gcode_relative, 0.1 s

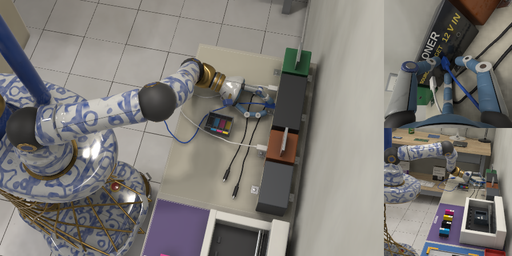R 566 419 34, 97 4 -23, -23 -6 -97, 36, tips 0 -25 147, 21 13 147, -24 14 146. Base. Camera 679 -269 1303, -21 37 -90, 91 41 -4

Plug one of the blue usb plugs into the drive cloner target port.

G91 G1 X-0.8 Y-0.5 Z0.0 A0.0 B0.0 C0.0 S35.8
